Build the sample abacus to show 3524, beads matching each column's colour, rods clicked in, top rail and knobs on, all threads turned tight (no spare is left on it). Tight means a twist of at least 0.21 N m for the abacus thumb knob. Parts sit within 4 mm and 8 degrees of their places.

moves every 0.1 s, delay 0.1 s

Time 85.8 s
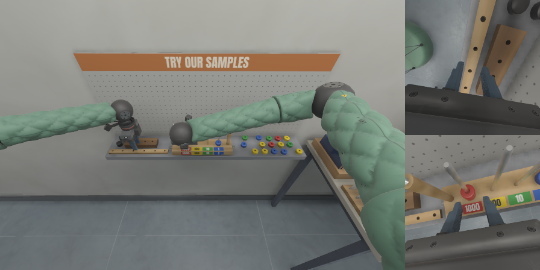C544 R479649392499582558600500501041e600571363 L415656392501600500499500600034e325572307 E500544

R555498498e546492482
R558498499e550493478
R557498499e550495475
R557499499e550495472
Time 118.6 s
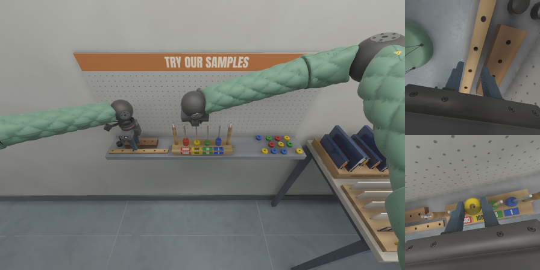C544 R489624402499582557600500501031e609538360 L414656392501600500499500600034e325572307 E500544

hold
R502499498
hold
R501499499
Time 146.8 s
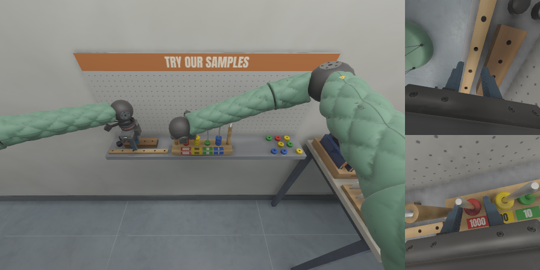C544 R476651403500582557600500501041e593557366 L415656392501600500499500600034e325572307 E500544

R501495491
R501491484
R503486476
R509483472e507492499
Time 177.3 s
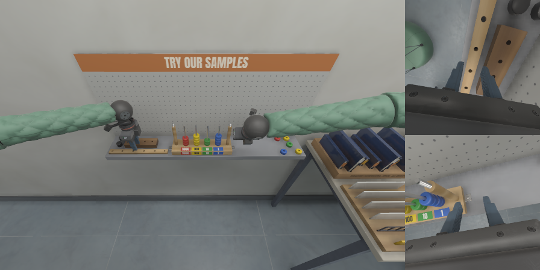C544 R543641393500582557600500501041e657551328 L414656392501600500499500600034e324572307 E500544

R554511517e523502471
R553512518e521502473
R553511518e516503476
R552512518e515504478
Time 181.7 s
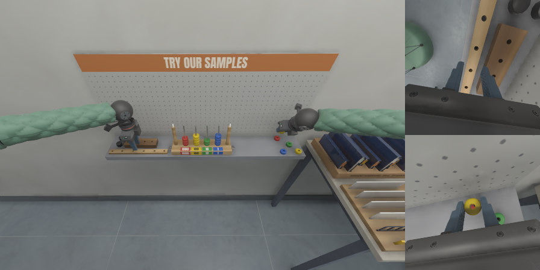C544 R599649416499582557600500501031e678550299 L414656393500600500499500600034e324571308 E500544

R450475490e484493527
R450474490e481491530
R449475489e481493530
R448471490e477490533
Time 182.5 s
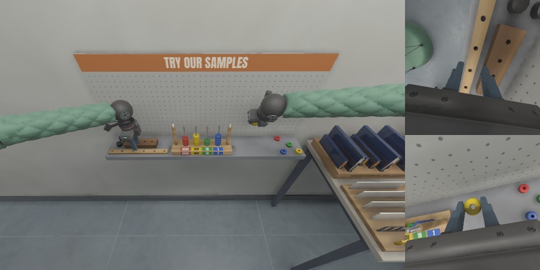C544 R557628408500582557600500501031e664542319 L414656392500600500499500600034e324571307 E500544

R448476490e466488536
R449482490e463491536
R447488492e459495538
R445495493e456499539
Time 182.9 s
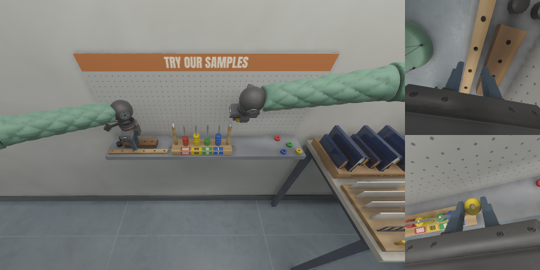C544 R535620404500582557600500501031e652537332 L414656392501600500499500600034e324571307 E500544

R444501495e450501540
R445505497e448504538
R446506498e448508535
R446506498e448510532
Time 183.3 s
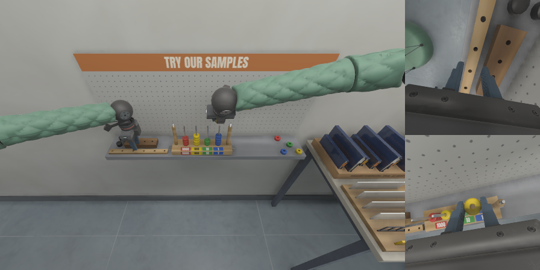C544 R512621403500582557600500501031e633536347 L414656392501600500499500600034e325571307 E500544

R451505498e452510527
R460504498e459509521
R472502498e469507515
R482501498
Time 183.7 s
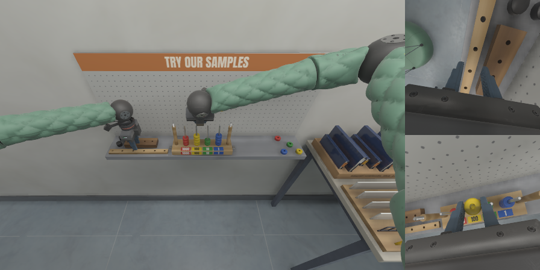C544 R495624402500582557600500501031e614538358 L414656392501600500499500600034e325571307 E500544

R494500499
hold
hold
hold
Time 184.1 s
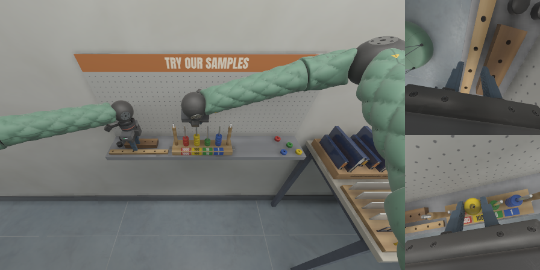C544 R490625402500582557600500501031e610540360 L415657392500600500499500600034e325572307 E500544

hold
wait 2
R503499499
hold
hold
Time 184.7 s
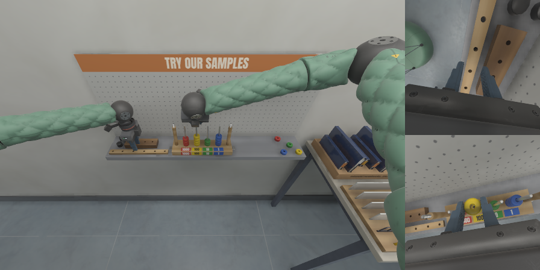C544 R490625402500582557600500501031e610540360 L414657392501600500499500600034e325572307 E500544

hold
hold
R500503498
R500509498
R501514499
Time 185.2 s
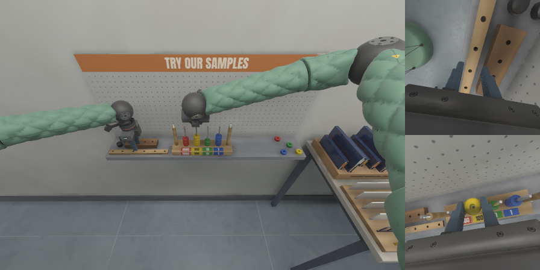C544 R490625403499582557600500501031e610541360 L414657392501600500499500600034e325572307 E500544

R502517499 L501499499
R501525499e493516504 L501504499
R501530499e492520504 L501511499
R501526499e491518504 L501519499
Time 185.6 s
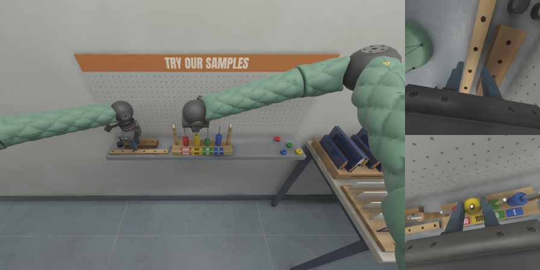C544 R490634402499582557600500501031e608545361 L414657392501600500499500600034e325572307 E500544

R501517499501500500510e493516503 L500524500
R501506499e497507502 L500519500
L501513498501500501483
L501503498
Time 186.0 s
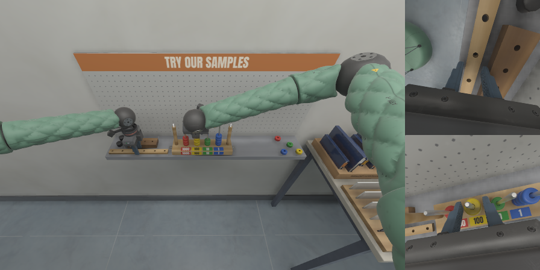C544 R490642402500582558600500501041e607550361 L414666392501600500499500600034e326575308 E500544

hold
hold
hold
hold
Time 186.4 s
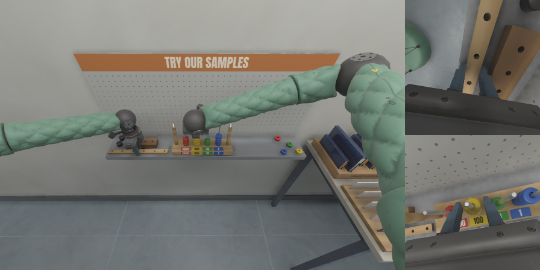C544 R490642402500582558600500501041e607550362 L414668392500600500499500600025e326576308 E500544

R501498498
R501494491
R501490483 L501497499
R502485475499498499500 L501490499
R505482471498494496497e503487498 L502481499
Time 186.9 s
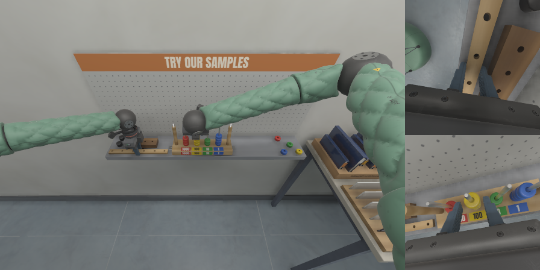C544 R490640398499582558600500501041e608549361 L414667392500600500499500600025e326576308 E500544

R514483478497485490500e506474496 L503467499
R524488489496477484500 L506457498
R531491497494471482500 L514450497
R533494498493468481500e519468486 L523452494499500500500
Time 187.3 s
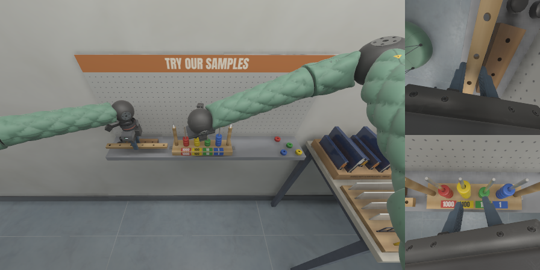C544 R497635391500584554595484527038e612540359 L416654392500600501499499600025e325572307 E500544

R534491500494467481500e516465485 L529450495
R534491499494466481500e514468485 L532452494
R534491499494465481500e517468484 L538457495
R535491498493464482500e516471483 L546464497
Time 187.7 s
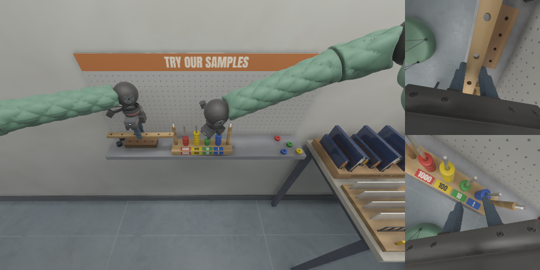C544 R510631391499589546564465569038e620524352 L428633390500600500499500600025e327566312 E500544

R535492498493465483500e516475483 L551476499
R535492498493464484500e515477483 L555485501
R535492498494464485500e516478482 L557492503
R535491498494463486500e515481482 L558494504
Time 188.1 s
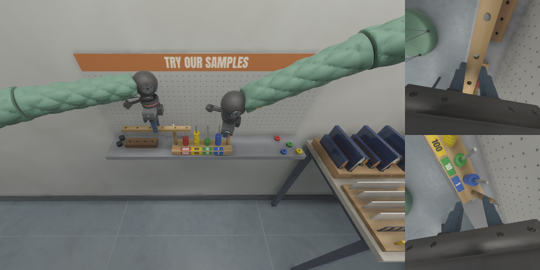C544 R523629391500593538518463591038e628512344 L446625390500600500499500600025e338563325 E500544

R535491498493463487500e516484482 L557496503
R535491498493463488500e516488482 L557496503
R535491498494463489500e526506482 L557496503
R534492498494463490500e540532481 L555496503
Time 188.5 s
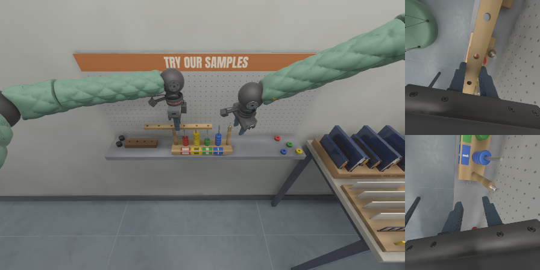C544 R537625390499596529462473589038e636503334 L469624392500600500499500600025e354564341 E500544

R535492498494462490500e547553480 L551496503
R536493498494462491500e542552479 L545497503
R535493498494461492500e530530480 L532497502
R533492497494460493500e522520482 L519498500
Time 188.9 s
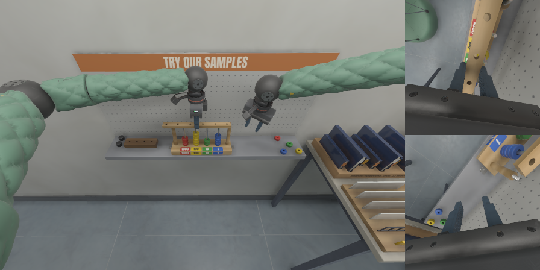C544 R553622390499598519415489552038e654519323 L492623394499600500499500600025e371564352 E500544

R531490497494461493500e520520483 L506498499
R532491497494461494500
R533493498494461495500
R533493498494461496500
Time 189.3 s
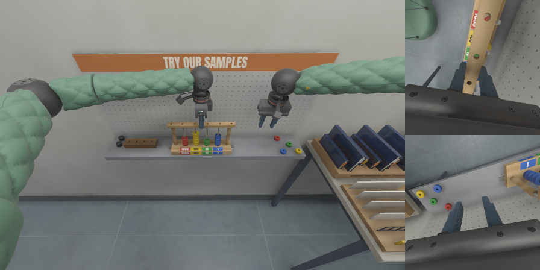C544 R567619389499600510400500498038e664526313 L495623394500600500499500600025e375565354 E500544

R531494498494464497500e509505489
R526494498495469499500e506503492
R518494498496477499500e502500497
R511496497498485499500
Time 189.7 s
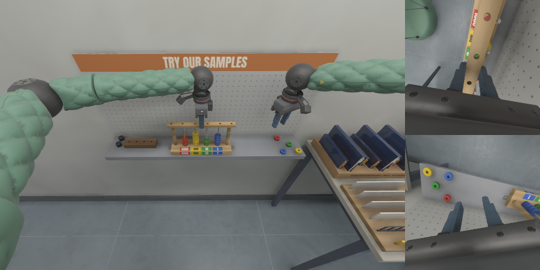C544 R579618389499600502413500451038e670528306 L495623394500600500499500600025e375565354 E500544

R504497498499493499500
hold
hold
hold
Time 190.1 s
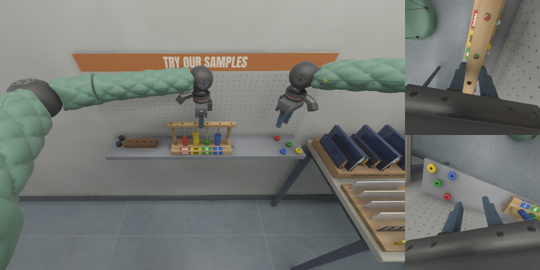C544 R582617389500600500418500443038e671528304 L495622394500600500499500600025e375565354 E500544

hold
hold
R498498499 L498498498
R497498499 L497498498
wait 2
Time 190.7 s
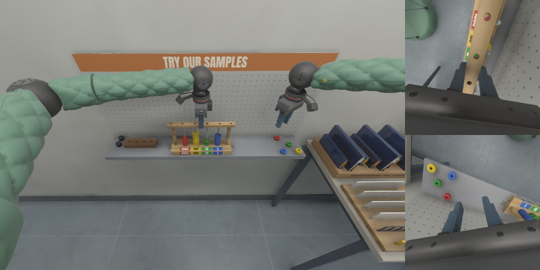C544 R581617389500600500418500443038e670528305 L495622394500600500499500600025e375564354 E500544

hold
L500499506
L500499513
L499499516
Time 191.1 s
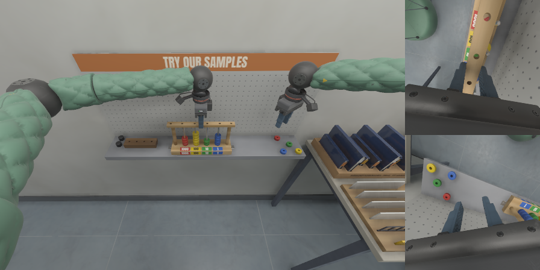C544 R581617389500600500418500443038e671528305 L495622395500600500499500600025e375565354 E500544

L499500513
L499501507
L499503501e507501503
L499505499
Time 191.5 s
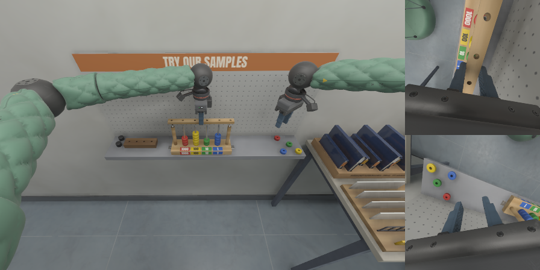C544 R581617389500600500418500443038e670528304 L495623401500600500499500600025e377565355 E500544

L499506499
L499508499
R499498499 L499509499
L499509499
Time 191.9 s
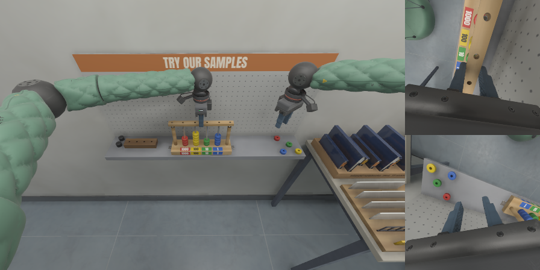C544 R581617389500600500418500443038e670528305 L495626401500600500499500600025e377566355 E500544

L499507499
L500503498
L500500498
hold
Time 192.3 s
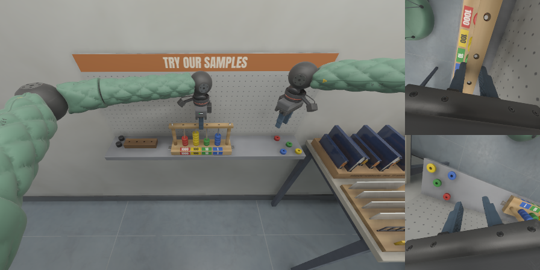C544 R581617389500600500418500443038e670528304 L495630401500600500499500600025e377568355 E500544

hold
L499499499500500500519
hold
hold
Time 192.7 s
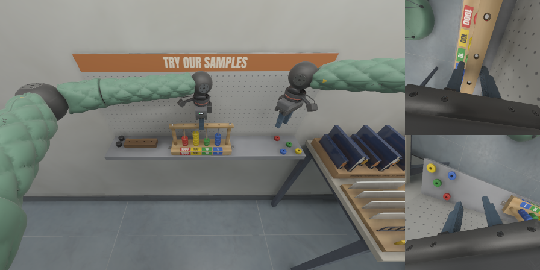C544 R581617389500600500418500443038e670528305 L495630401500600500499500600041e377568355 E500544

hold
L499494499
L499486499
L495478499501501500500
L488473499502504500500
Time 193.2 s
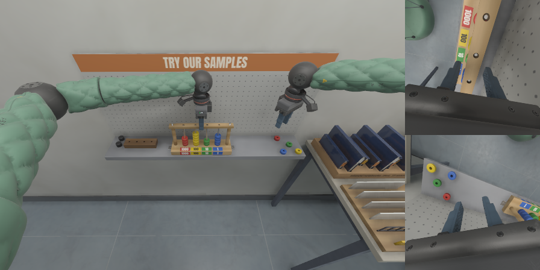C544 R581617389500600500418500443038e670528305 L495629401500600500499500600044e377567355 E500544

L475474500504509500494
L459480500506516500500e469489484
L447488501507521501500e459489477
L442494501508522502500e455492472
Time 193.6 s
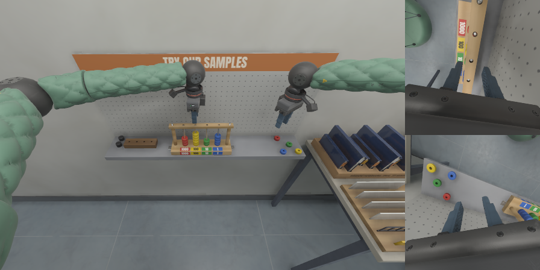C544 R581617389500600500418500443038e670528305 L485619401500600505513495599038e367562350 E500544

L442501501508523502500
L445508501508522503500
L446514502508522504500
L445517502508522504500e464504466
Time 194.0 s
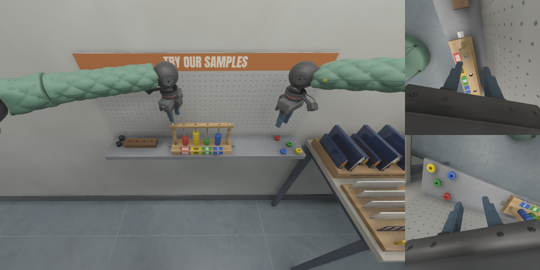C544 R581616389500600500418500443038e671528305 L462619402501599517544484588038e348559337 E500544

L445517502508522504500
L445516502508521505500
L446517501508521506500
L446516502509521506500
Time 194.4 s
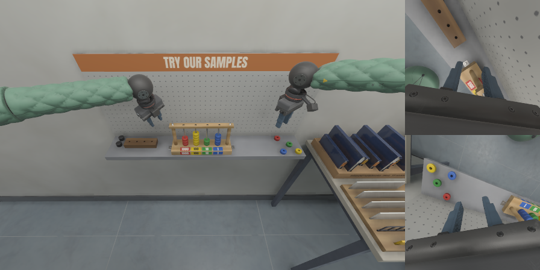C544 R582617389500600500418500443038e671528305 L439627403502596528571479567038e332561320 E500544

L447517502509521506500e474501463
L447519502509521507500
L447521502509521508500
L451524501509520508500
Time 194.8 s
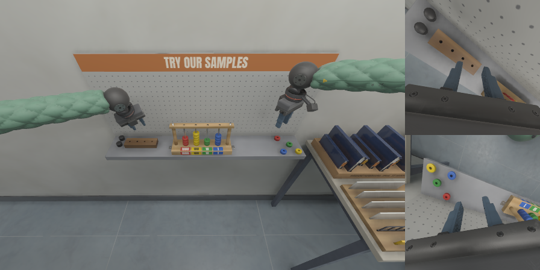C544 R582617389500600500418500443038e671528305 L417635405503592539590480539038e320561302 E500544

L452528502509521509500
L454532502510521509500
L458532502509519509500
L464530500508516508500
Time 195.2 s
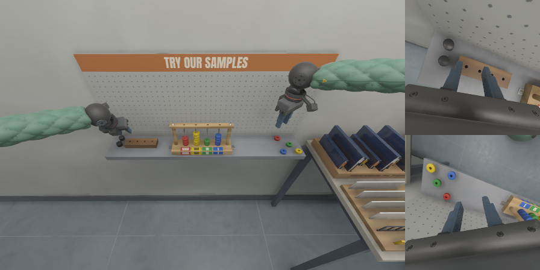C544 R582617389500600500418500443038e671528305 L397647406506587550599489508038e313564288 E500544

L474523501507513507500
L482516500505509505500
L491507500503504502500
L497502499501501501500
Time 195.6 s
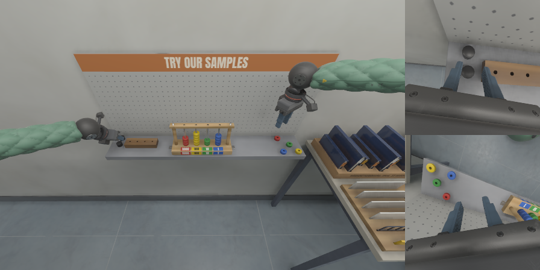C544 R582617389500600500418500443038e672528305 L385658407507582556599499488038e310566281 E500544

hold
hold
hold
hold
hold
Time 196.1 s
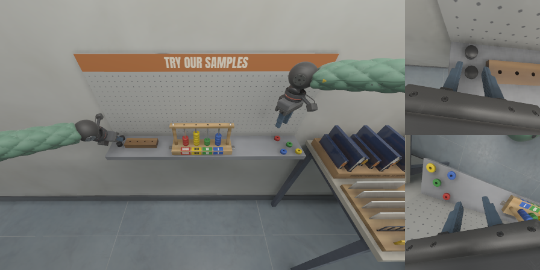C544 R582617389500600500418500443038e671528305 L384659407507582557599500487038e310566280 E500544

L502497499e503497509
Le503499508
L502498500
L501499499
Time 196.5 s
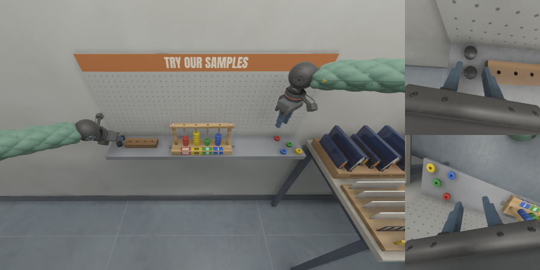C544 R582617389500600500418500443038e671528305 L384658407507582557599500487038e310565281 E500544

hold
hold
L501501500
L502504501
L502510501
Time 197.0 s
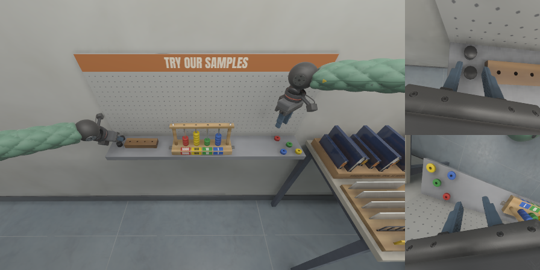C544 R582617389500600500418500443038e672528306 L384659407507582557599500487038e310566281 E500544

L501514500
L500515499
L500512498
L500507498
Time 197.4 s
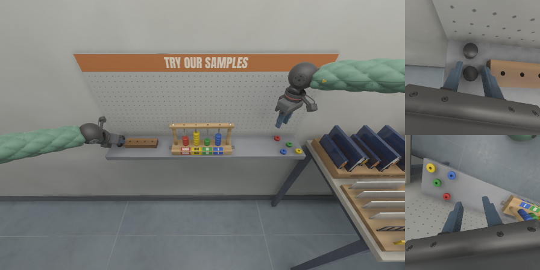C544 R582617389500600500418500443038e671528305 L385664408507582557599500487038e311568283 E500544

hold
hold
L501498499500501500486
hold
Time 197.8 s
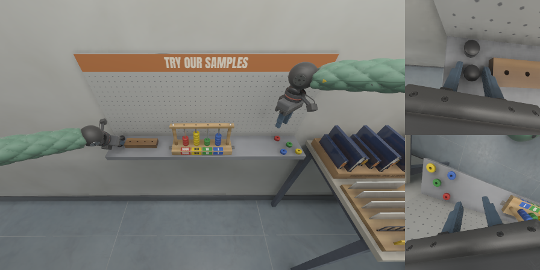C544 R582617389500600500418500443038e672528305 L385667408507582557599500487038e311569283 E500544

hold
hold
L500496499
L500489499500500500493
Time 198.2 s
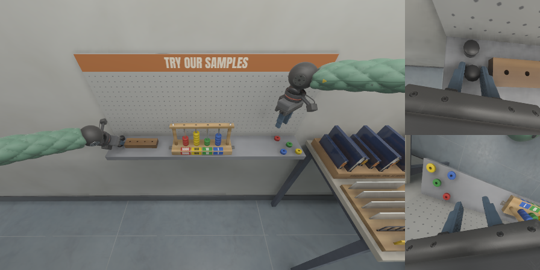C544 R582617389500600500418500443038e672528305 L385667408508582557599500486029e311569283 E500544

L502480499500499500504
L511470497
L523463495500499500500
L536464493500498500500e507494518
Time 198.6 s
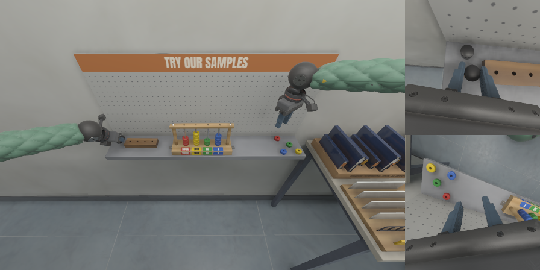C544 R582617389500600500418500443038e672528305 L387658407507582557599500487028e311567282 E500544

L547468492500497500500e510497525
L551471491500497500500e513498530
L552471491500497500500
L551471490500497500500
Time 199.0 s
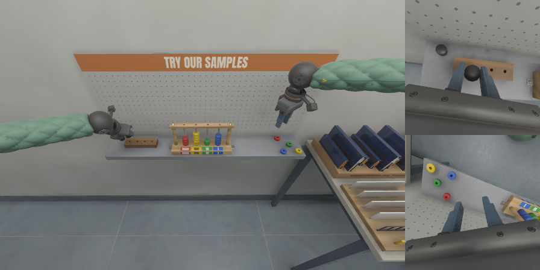C544 R582617390500600500418500443038e671528305 L406644404505582557600500491028e313564289 E500544

L552471490500496500500
L551472490500496500500
L552471490500497500500
L551472490500497500500
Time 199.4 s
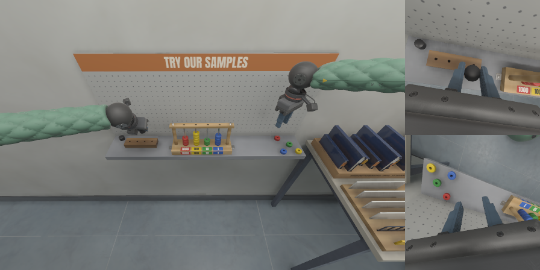C544 R582617389500600500418500443038e671528305 L428633400502582557600500497028e320564302 E500544

L552473490500497500500e530495544
L553478488e534495545
L555481488500499500500e538496546
L555488488
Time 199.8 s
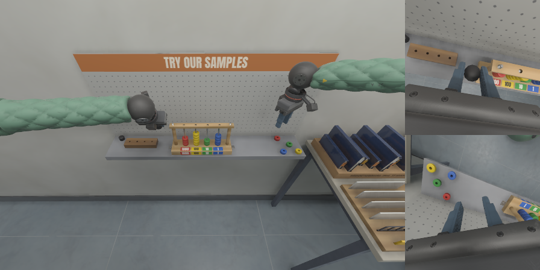C544 R582617389500600500418500443038e671528305 L450623396500582557600500500028e331562318 E500544

L556491490
L557495493
L558497497
L558499501
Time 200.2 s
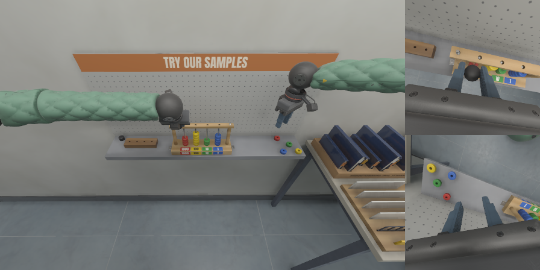C544 R582617389500600500418500443038e671528305 L474620393500582557600500501028e348562336 E500544

L558500502
L558500502
L557500502e559503531
L558499502e560504528
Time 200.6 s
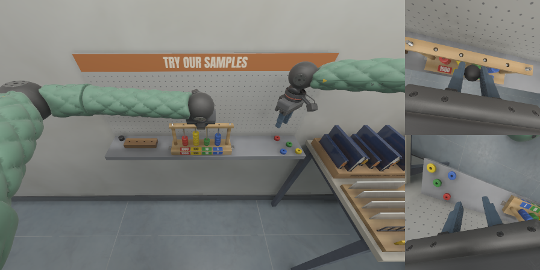C544 R581617389500600500418500443038e670528305 L498621394500582557600500501028e370565352 E500544

L557499502e560505524
L552499502e555507519
L544500502
L531499501
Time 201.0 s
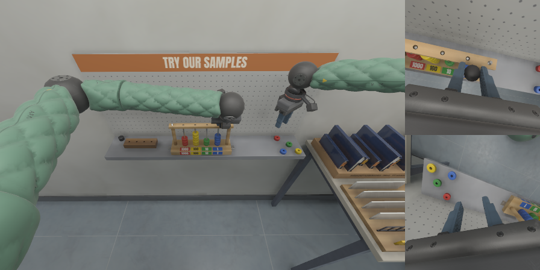C544 R581617389500600500418500443038e670528305 L521621395499582557600500501028e393565362 E500544

L519498500
L507498499
hold
hold
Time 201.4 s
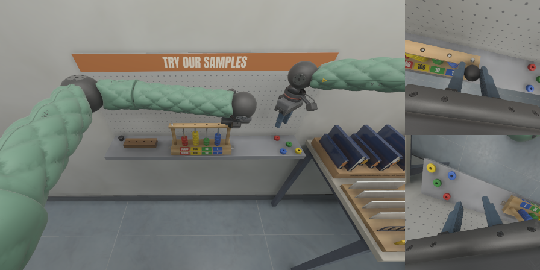C544 R581617389500600500418500443038e670528305 L528621396500582557600500500028e402566364 E500544

hold
hold
hold
hold
